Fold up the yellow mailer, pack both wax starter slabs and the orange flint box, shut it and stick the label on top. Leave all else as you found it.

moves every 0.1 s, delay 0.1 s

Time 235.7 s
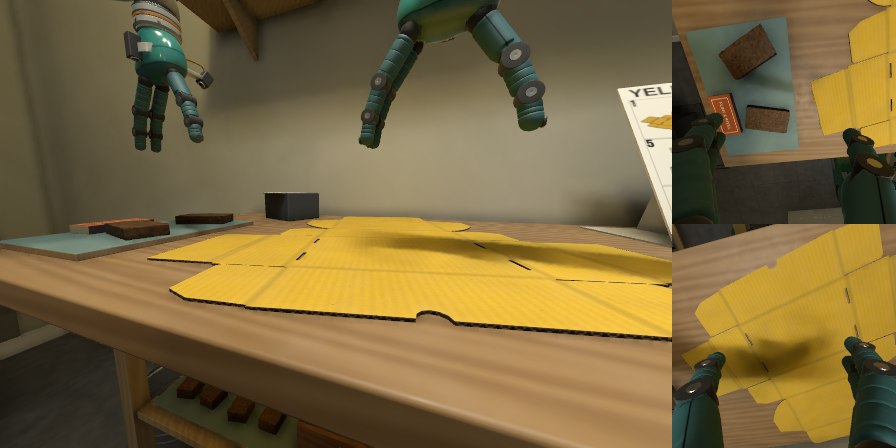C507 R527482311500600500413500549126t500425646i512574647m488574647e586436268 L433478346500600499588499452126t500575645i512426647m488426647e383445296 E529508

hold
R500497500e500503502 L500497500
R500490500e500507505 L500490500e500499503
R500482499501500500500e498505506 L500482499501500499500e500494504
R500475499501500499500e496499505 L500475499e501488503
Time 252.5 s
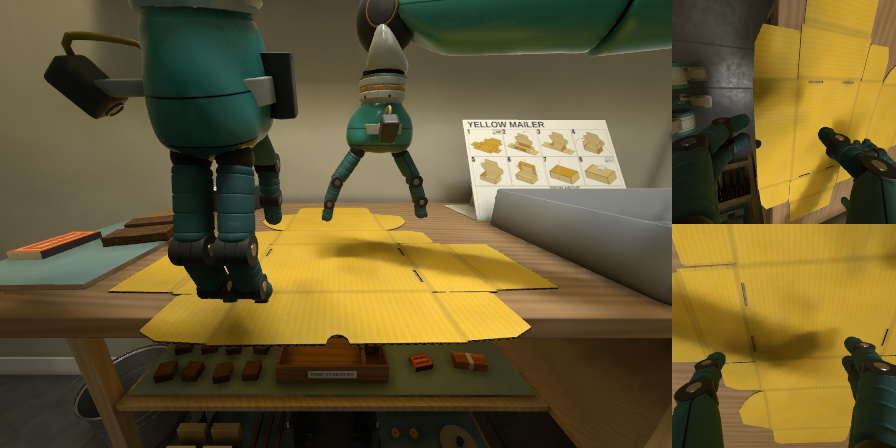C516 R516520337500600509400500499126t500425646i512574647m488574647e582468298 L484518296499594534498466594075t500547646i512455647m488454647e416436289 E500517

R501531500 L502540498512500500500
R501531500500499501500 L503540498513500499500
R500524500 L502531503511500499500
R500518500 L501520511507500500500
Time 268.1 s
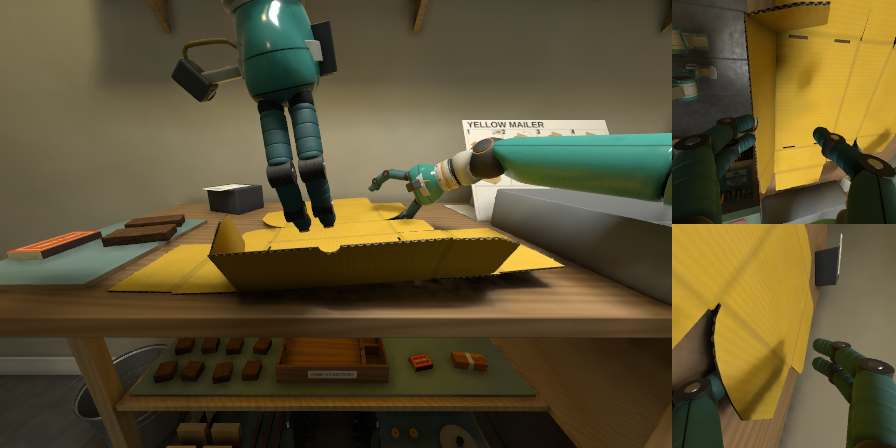C516 R530528390431546557465411529063t500459645i512539646m488539646e594499286 L492509315514597520497480598064t500541646i512460647m488460647e413435287 E500517

L487499527494500507500
L495500509
Rt500500501
hold
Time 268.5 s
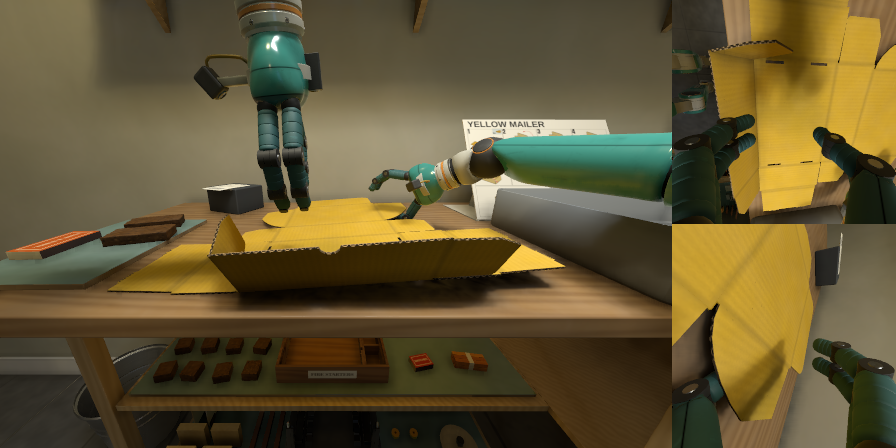C516 R530528390432546557465411529064t500459645i512539646m488539646e594499286 L488509321509599515498485599064t500541646i512460647m488460647e415436289 E500517

Rt500500501 L499501503500500501500
L492506518497500505500
L485514530494500508500
L488529524495500506500
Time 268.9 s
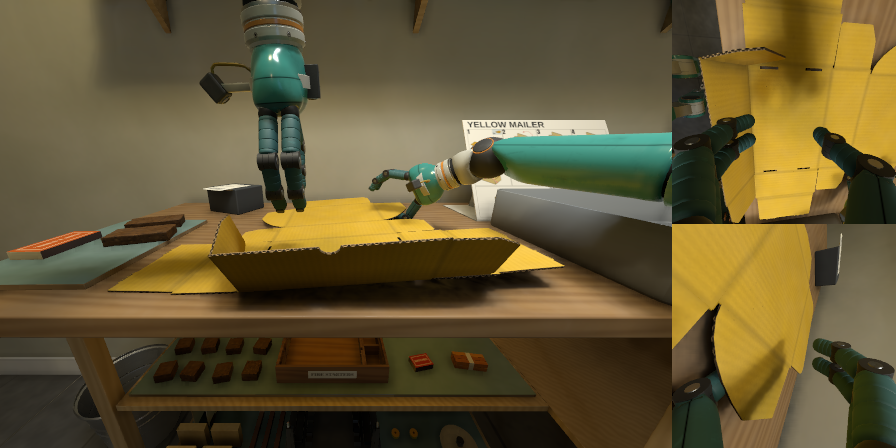C516 R530528390432546557465411529064t500459646i512539646m488539646e594499286 L486511326504599512499488599064t500541646i512460647m488460647e416437290 E500517

L495541511e508519509
L499544503e505519507
L500540501e504519506
L500530500
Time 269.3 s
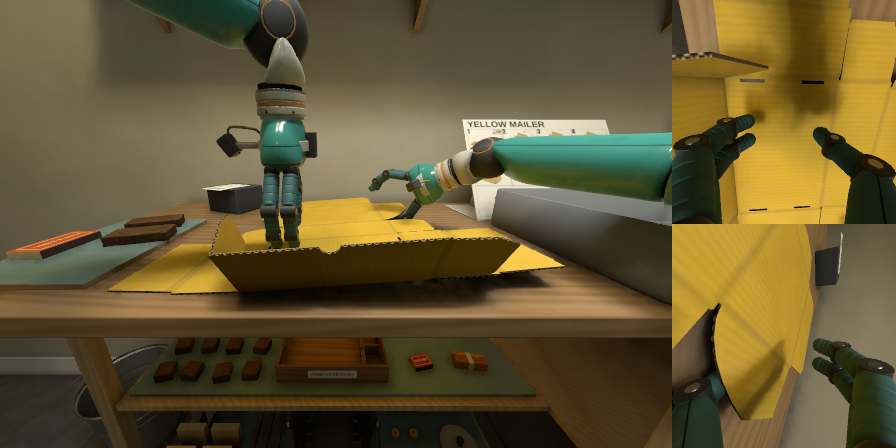C516 R530528390431546557465411529064t500459646i512539646m488539646e594499286 L483530331500600509499491600064t500541646i512460647m488460647e420447294 E500517

L500522499
R500499498504498498500 L501515500500499500500
R499497495508495495500 L500514500
R498496493512491492500 L500511500500500500500
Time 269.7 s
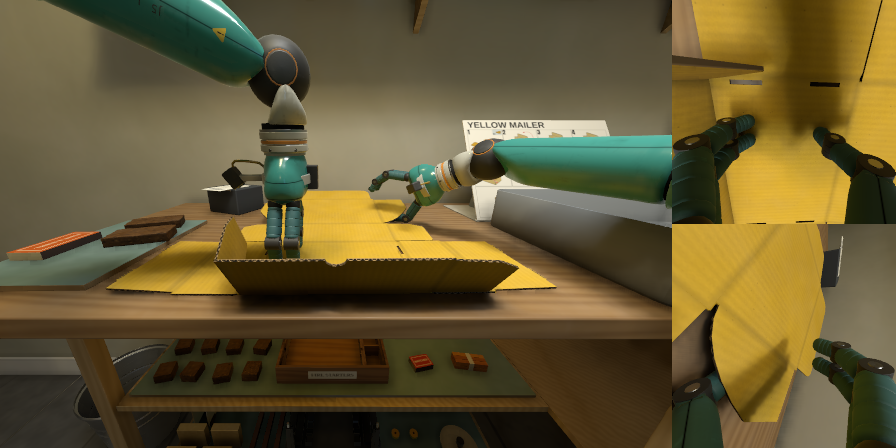C516 R530528389431545557461411523064t500458646i512539646m488539646e595500285 L483537331500600508499492600063t500541646i512461646m488461646e421451295 E500517

R498493492516489490500t500501499 Lm500499501
R498492490518487490500 Lm500498501
R499488489518485490500 Li500499501
R499484487517484490500t500502500
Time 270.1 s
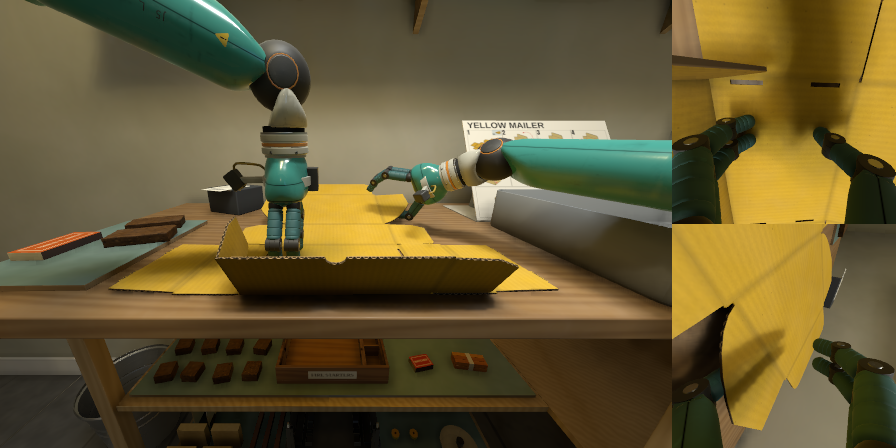C516 R528525384426541554447416491065t500458645i512539646m488539646e597503283 L483537331500600507499493600063t500541646i512461646m488461646e421451295 E500517

R500481486516483490500 L499509500i500498502m500498502
R500481485516483491500
R501483484517483491500t500503500
R501486482518484491500e511496496 Lm500497502
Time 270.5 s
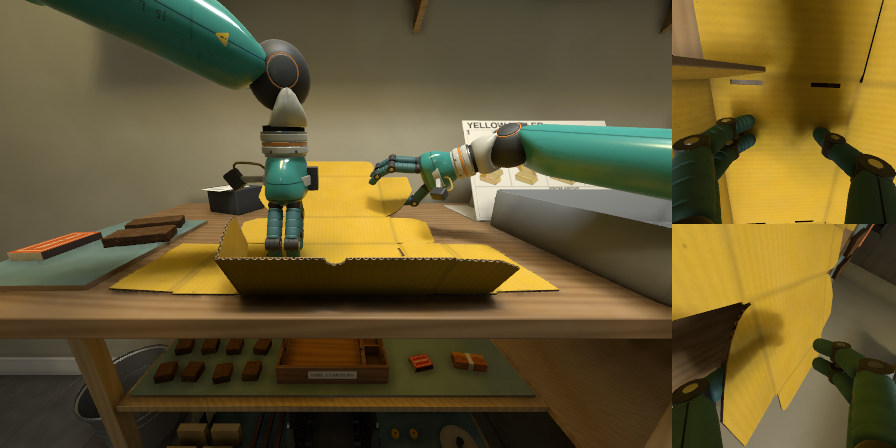C516 R528518378420539546443427462065t500458645i512539646m488539646e599502282 L483537331500600507499493600063t500541646i512461646m488461646e421451295 E500517

R502487482518484491500e511496496
R502488481517484491500
R503488479518484491500
R503488475519484492500
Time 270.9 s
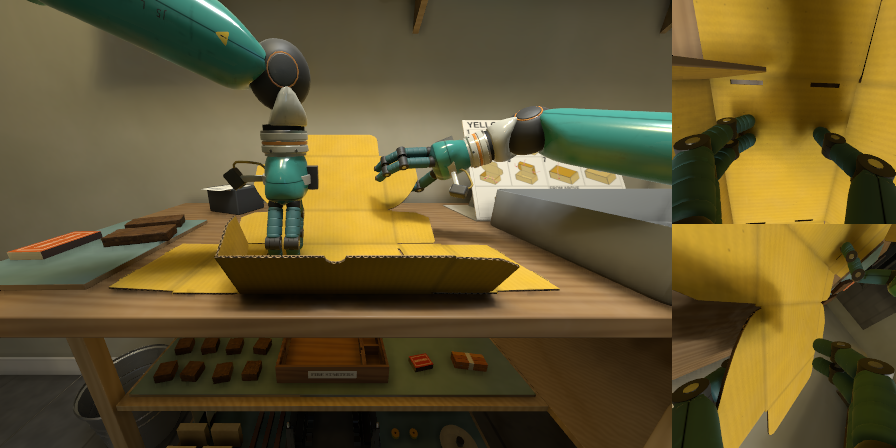C516 R529512369415539537447449432064t500459645i512539646m488539646e604501280 L483536331500600507499493600063t500541646i512461646m488461646e421451295 E500517

R503491471518484492500 Li500497502
R503491470518485492500
R503492471517485493500t500503501 Li500497501m500497501
R502494476514488495500
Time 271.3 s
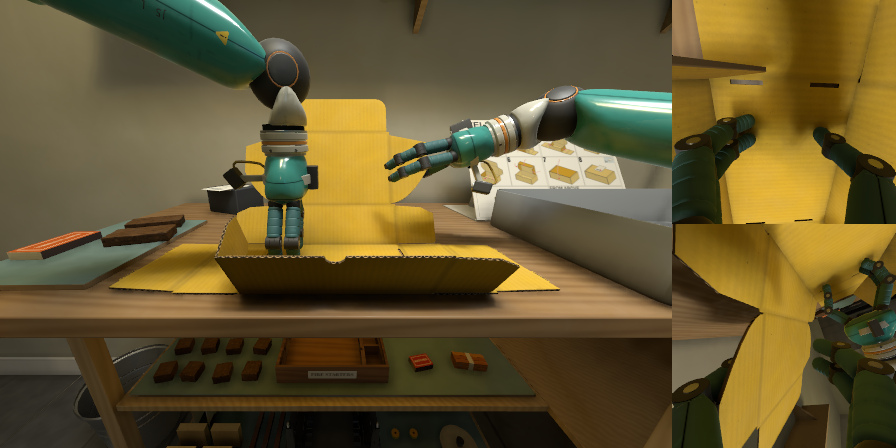C516 R531508357412540528461477411064t500458645i512539646m488539646e609502275 L483536331500600507499493600064t500541646i512460647m488460647e421451295 E500517

R501495485509492497500 Lm500496501
R499499498501499499500
R498503511493505502500
R497507523486510505500e492497510
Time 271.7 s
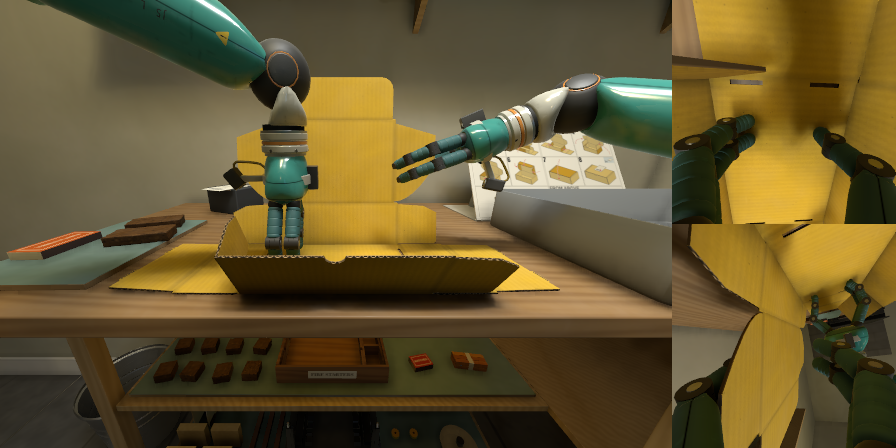C516 R531507352412540525467486407063t500460646i512539646m488539646e612502272 L483536331500600507499493600064t500541646i512460647m488460647e421451296 E500517

R496510530481514507500t500502499e488496513
R495512535478518508500t500501499e485497514
R495513537477519509500e483497515 Li500497501
R496516533477520510500
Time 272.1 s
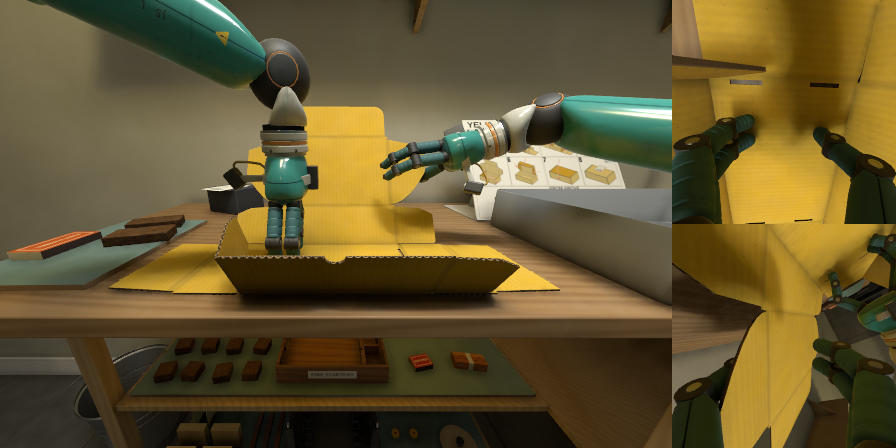C516 R529511367414539534450453427062t500461645i512539646m488539646e605501279 L483536331500600507499493600064t500541646i512460647m488460647e421451296 E500517

R498516529477520510500t500499500
R499518526478520511500 Li500497501
R499519524479520511500t500499500 Lm500496501
R499519521480519511500t500499500
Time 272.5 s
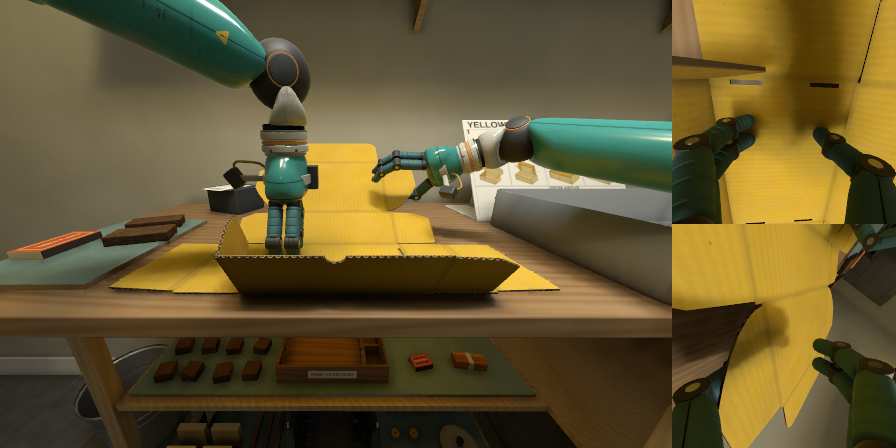C516 R529517377419538544444429457062t500460645i512539646m488539646e601501281 L483536331500600507499493600064t500541646i512460647m488460647e421451296 E500517

R503516517482517509500t500499500
R520512504488511506500
R537506490495505502500
R539501481496500496500
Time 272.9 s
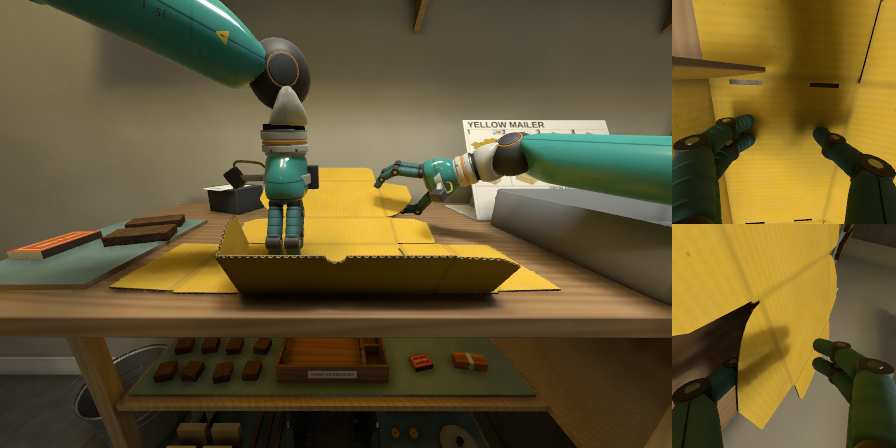C516 R534523381424540551447417486063t500460645i512539646m488539646e600502281 L483536331501600507499493600064t500541646i512460646m488460647e421451295 E500517

R529496477494495489500e527478490
R514490476490491482500
R503486476487489476500
R498486478486489475500
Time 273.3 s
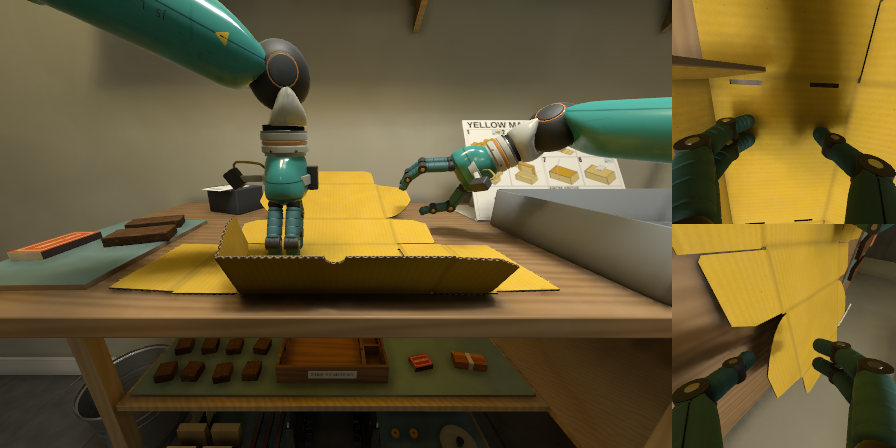C516 R545521371430559540433427489063t500459645i512539646m488539646e611495277 L483536331500600507499493600064t500541646i512460647m488460646e421451296 E500517

R498488481488490477500
R499491486490493482500
R500494491493495488500
R499497496496497494500
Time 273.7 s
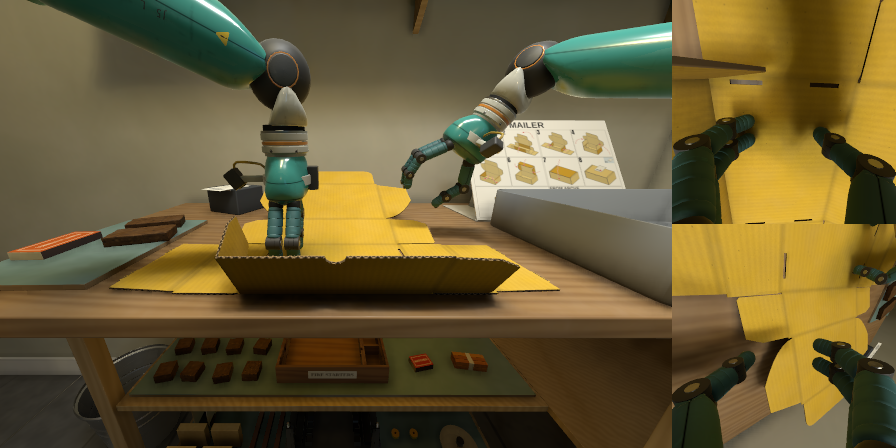C516 R545516362448583521415449490063t500459645i512539646m488539646e608480284 L483536331500600507499493600064t500541646i512460646m488460646e421451296 E500517

hold
hold
R500501501 Lm500495501
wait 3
R500502502 Li500497501
hold
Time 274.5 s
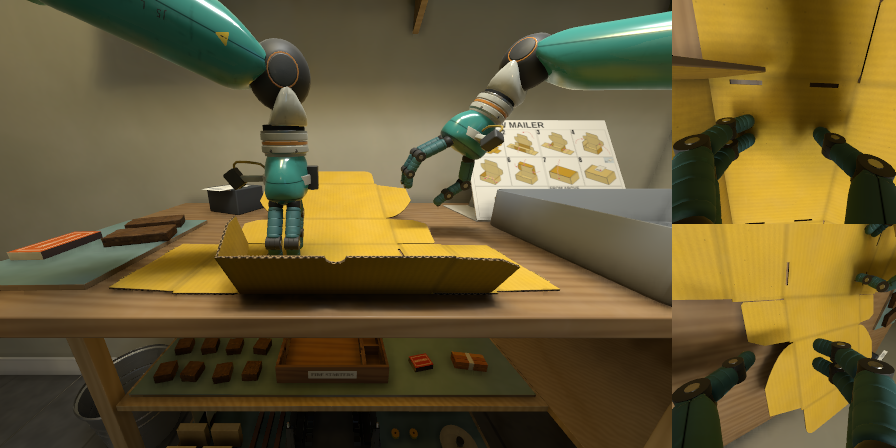C516 R544516362450585518413451489063t500459645i512539646m488539646e606478285 L483536331500600507499493600064t500541646i512460646m488460646e421451295 E500517

R499501501
hold
hold
R500512503
R501525506
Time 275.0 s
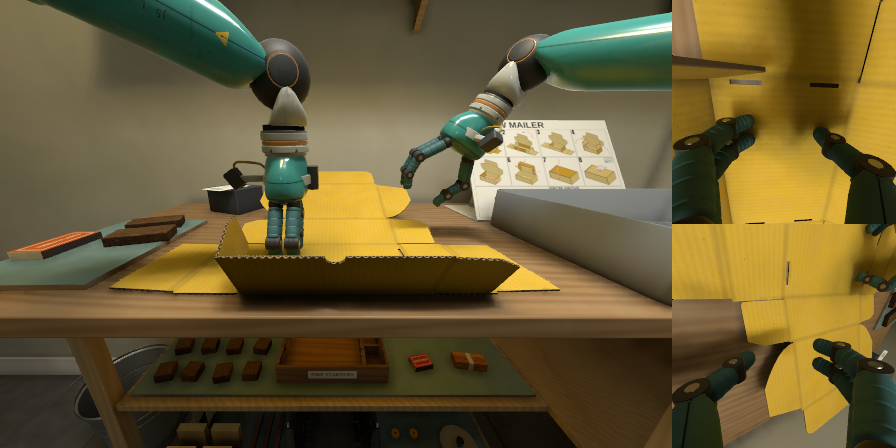C516 R544516362450585518413451489063t500459645i512539646m488539646e606478286 L483536331500600507499493600064t500541646i512460646m488460646e421451295 E500517

R501536508499500500500
R499537509498500500500
R493531507
R487520505e490506505
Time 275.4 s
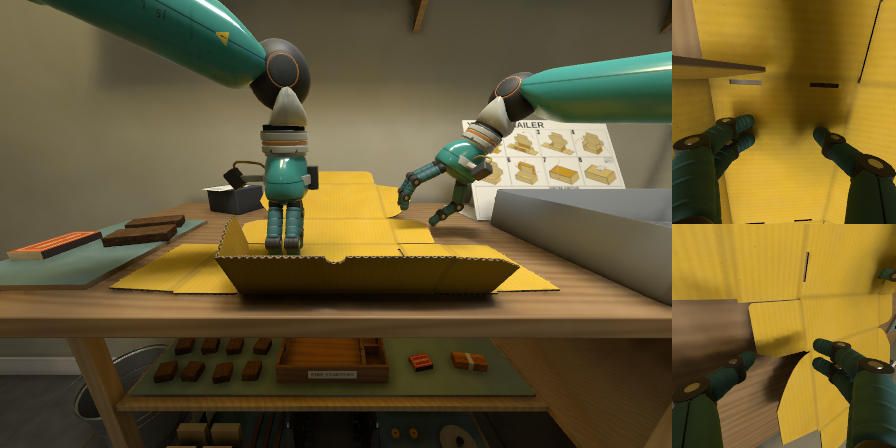C516 R544531365450585516413451490063t500459645i512539646m488539646e601486287 L483536331500600507499493600064t500541646i512460646m488460646e421451295 E500517

R482510502e491501505
R481504499
R485496492502500499500t500497501
R490488484505500498500
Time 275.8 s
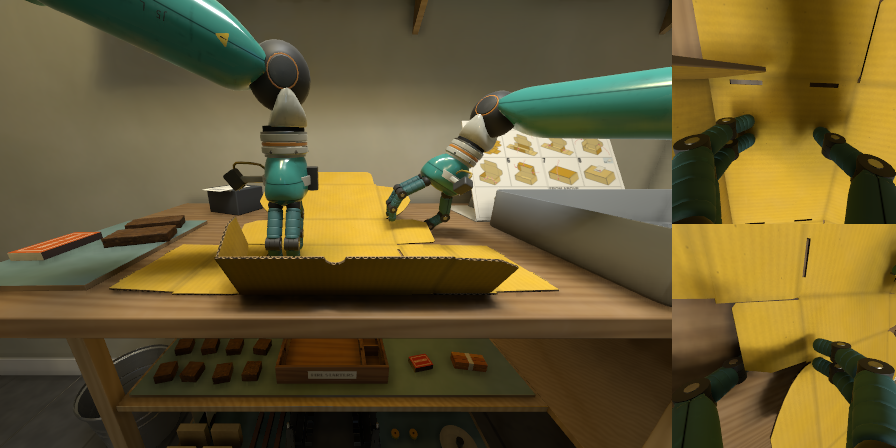C516 R539533366451585517413452490063t500459645i512539646m488539646e599486289 L483537331500600507499493600064t500541646i512460646m488460646e421451296 E500517

R493480480506501495500
R489479478504502493500
R480484480501503489500
R474491484498504486500t500501500
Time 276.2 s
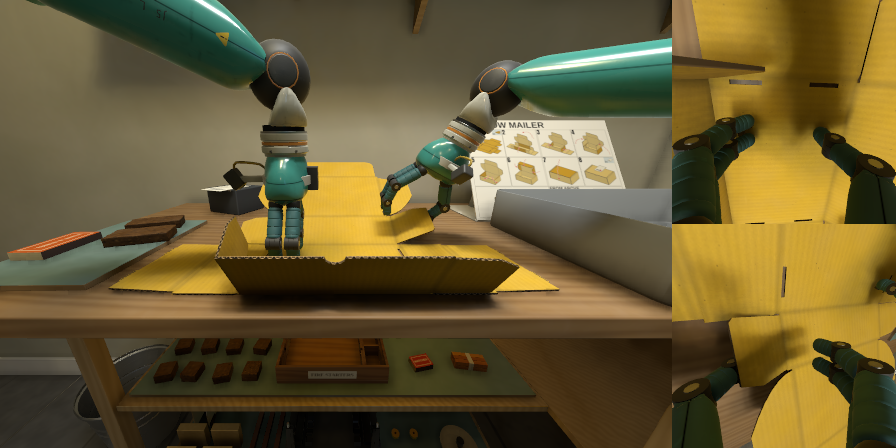C516 R533526356459588524409461488065t500457646i512539646m488539646e604480287 L483536331500600507499493600064t500541646i512460646m488460646e421451295 E500517

R469497489496504485500
R467502493496504485500t500502500
R467508498496503487500 Li500497502
R469513502495502489500t500503500
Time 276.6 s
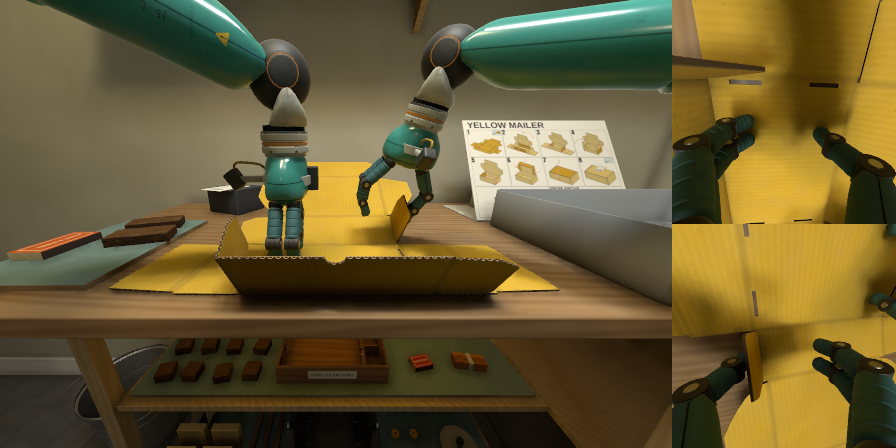C516 R522524352478595522402479494065t500457646i512539646m488539646e593477293 L483537331500600507499493600064t500541646i512460646m488460646e421451295 E500517

R475515504495501493500
R481515505497501495500t500503500
R486516506498501497500 Lm500496501
R488514505498500498500 Li500497501
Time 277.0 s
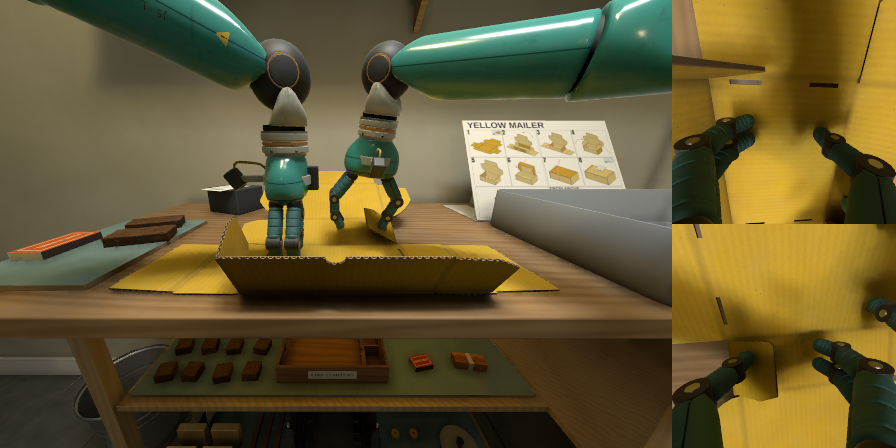C516 R511531353491598517400492498064t500459646i512539646m488539646e574477299 L483536331500600507499493600064t500541646i512460647m488460647e421451295 E500517

R499501501500500500500t500502500
R512485497503500503500e521491498
R524474496503499505500
R529470496502499504500
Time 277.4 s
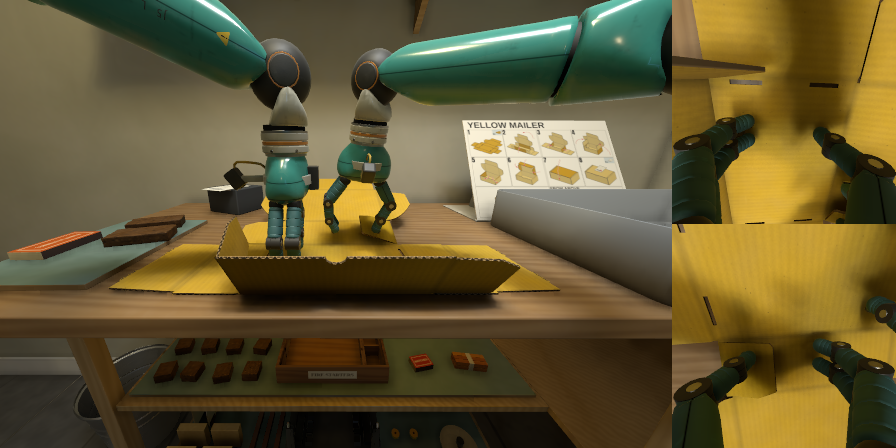C516 R511530353491598517400491498062t500460646i512539646m488539646e577476299 L483536331500600507499493600064t500541646i512460647m488460647e421451295 E500517

R524464492500499503500t500499500
R515460488
R507464488
R504473489500499500500t500499500
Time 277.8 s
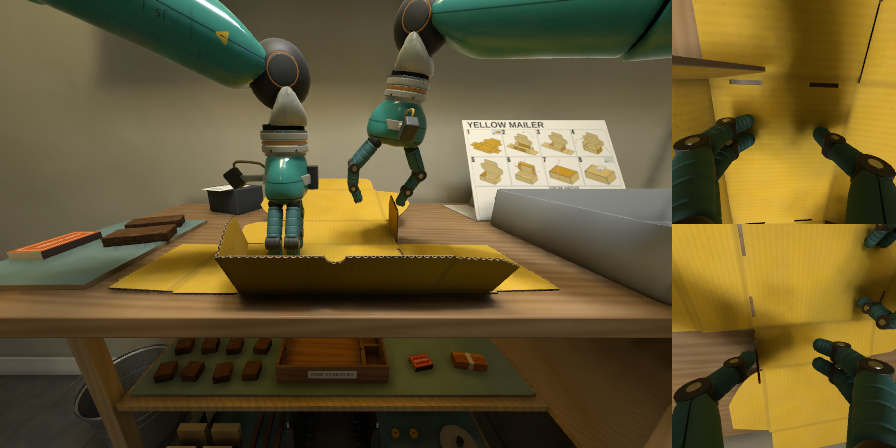C516 R521514349486597519401486496063t500460646i512539646m488539646e589469296 L483536331500600507499493600064t500541646i512460647m488460647e421451295 E500517

R507485491500496500500
R513495491499491500500
R521499487498483500500
R527499481498477500500
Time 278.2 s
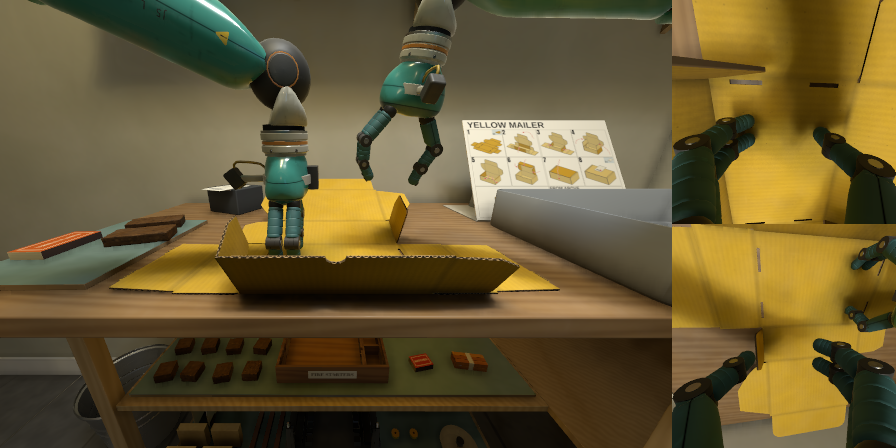C516 R524506345485597518401486489063t500459646i512539646m488539646e594466294 L483536331500600507499493600064t500541646i512460647m488460647e421451296 E500517

R533499477498472499500
R537499474498469499500e534497478
R535499476498471499500
R530499480498476500500
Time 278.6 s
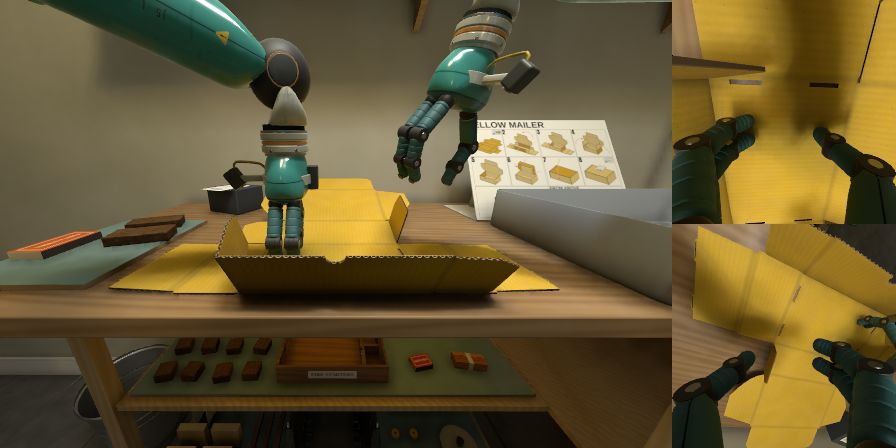C516 R538505335480598509413487452063t500459646i512539646m488539646e607466286 L483536331500600507499493600064t500541646i512460647m488460647e421451296 E500517

R522499485498482500500 Li500497501
R514500489499486499500
R506504486499488497500
R500509478499488495500
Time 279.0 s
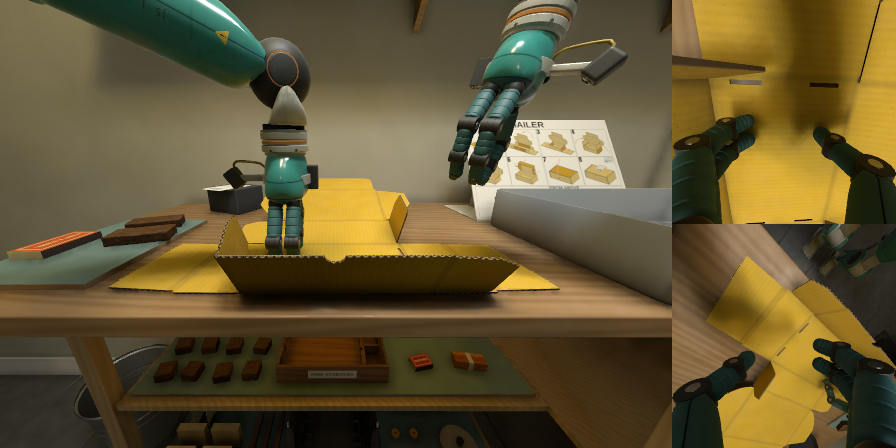C516 R548505327479598501431486429063t500459646i512539646m488539646e615465279 L483536331500600507499493600064t500541646i512460647m488460647e421451296 E500517

R496515465499483492500
R494519453498477489500
R493523445498473488500e497502502
R493525440498471487500
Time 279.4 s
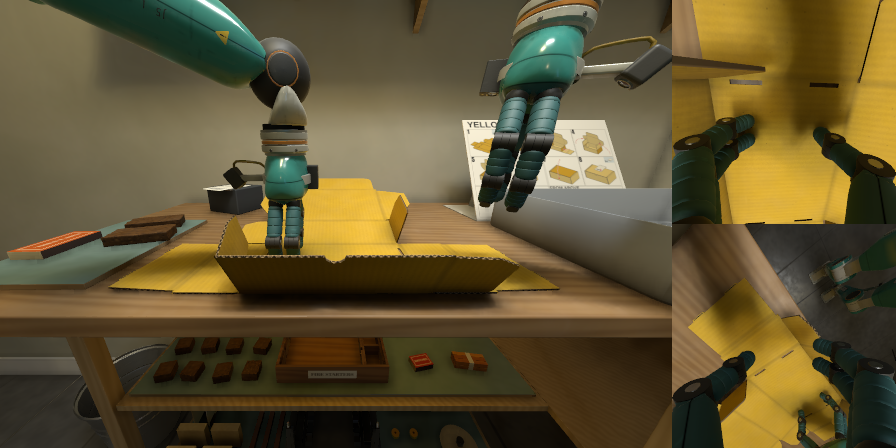C516 R547510312491599496450492414063t500459646i512539646m488539646e616466278 L483536331500600507499493600064t500541646i512460647m488460647e421451296 E500517

R493524440498471487500
R493524446498473488500e484505515
R494529462498480491500e484504514
R497535479499488494500e488512509
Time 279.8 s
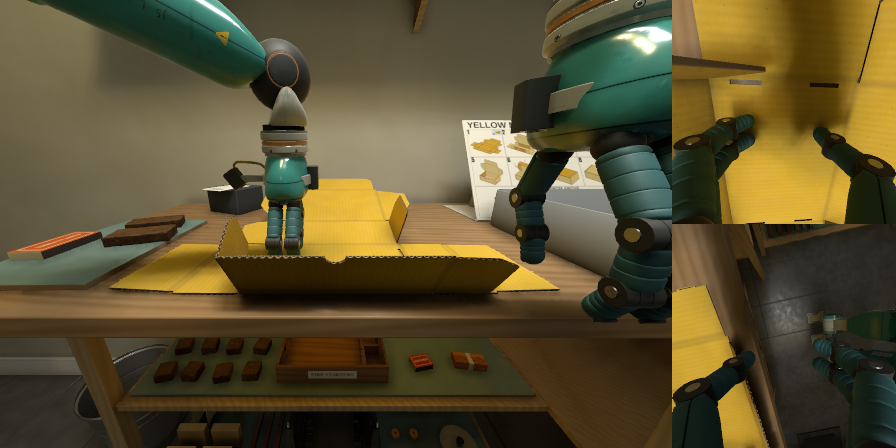C516 R545521286512599495489496401063t500459646i512539646m488539646e612468282 L483536331500600507499493600064t500541646i512460647m488460647e421451296 E500517

R499535493499494498500
R499531501
R500519503
hold
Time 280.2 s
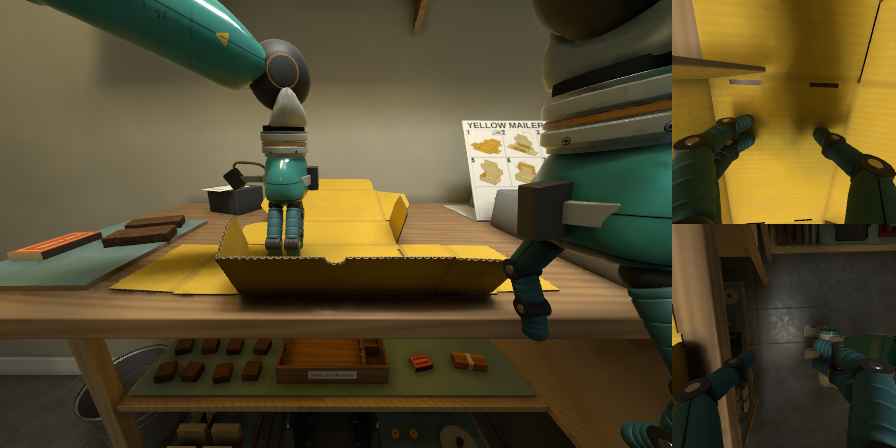C516 R544536281517598495501495400063t500459646i512539646m488539646e609476284 L483537331500600507499493600064t500541646i512460647m488460647e421451295 E500517

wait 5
R500500501
hold
hold
R503496512501500501500
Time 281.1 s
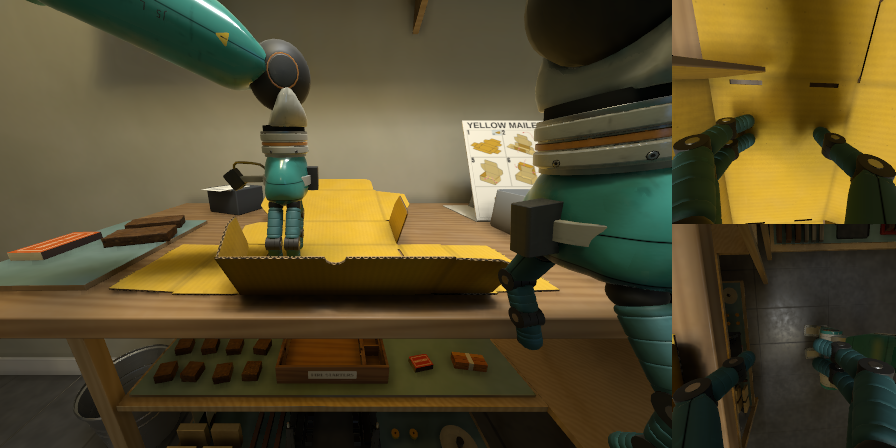C516 R544537281517598495501495400063t500459646i512539646m488539646e609476284 L483537331500600507499493600064t500541646i512460647m488460647e421451295 E500517

R507492523503500503500
R508489529503500504500
R506489531504500505500
R499489532504500505500
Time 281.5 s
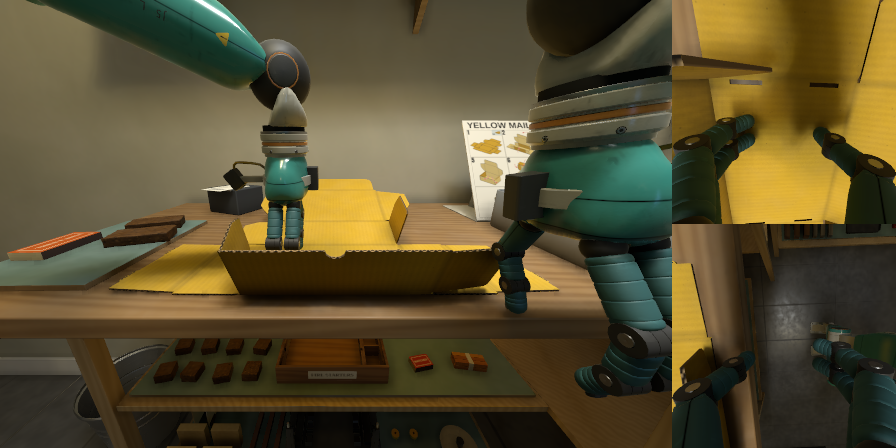C516 R547532292512599500501500400063t500459646i512539646m488539646e614472280 L483537331500600507499493600064t500541646i512460647m488460647e421451295 E500517

R493491531504500505500
R485493529506499506500
R479495525507499506500
R473498519507499506500
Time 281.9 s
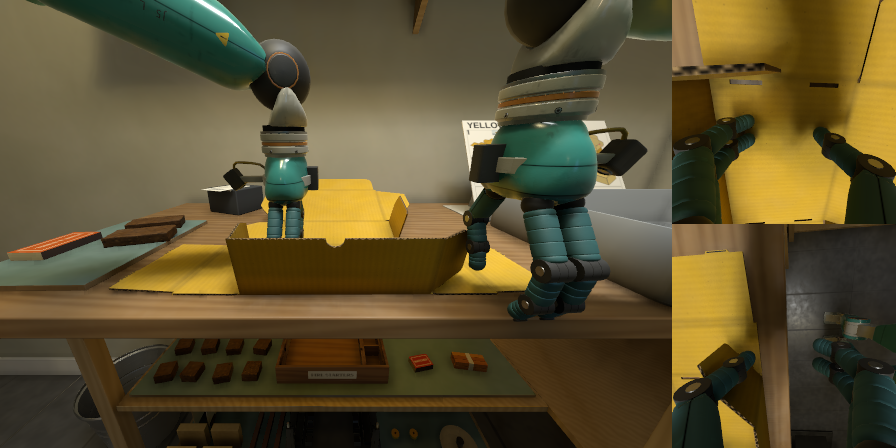C516 R541529304503600508501508400063t500459646i512539646m488539646e612472282 L483537331500600507499493600064t500541646i512460647m488460647e421451295 E500517

R470500513507500506500t500499499
R468504505507500507500
R468507498505499508500
R473510492502499508500
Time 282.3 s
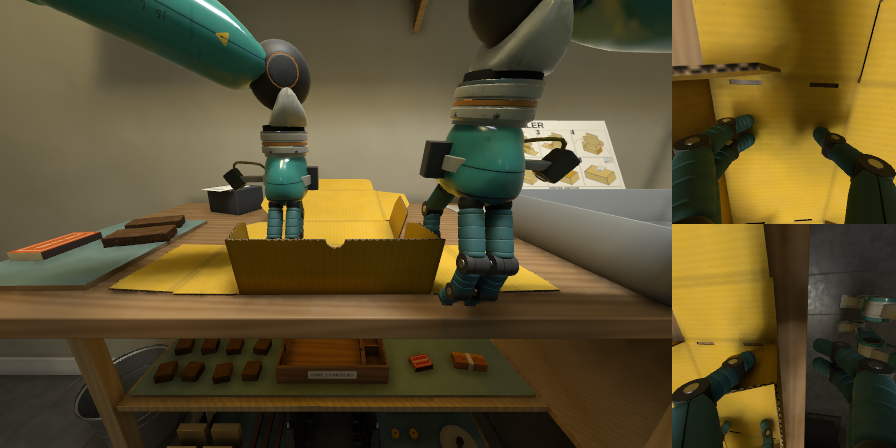C516 R528530307493598517500517401064t500459645i512539646m488539646e605476286 L483537331500600507499493600064t500541646i512460647m488460647e421451295 E500517

R478512489501499506500
R483513488500499504500t500500501
R488512489
R498501498
